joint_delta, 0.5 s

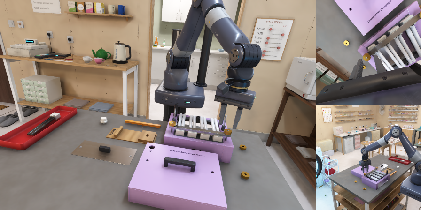R joints -27 45 75 0 61 49, 520 231 1012, 0 0 -100, -38 -92 0, 34. Torso joints 591. Base. Camera 1094 84 1290, -91 -16 -39, -20 98 6

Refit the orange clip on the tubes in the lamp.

R587392640500469595500
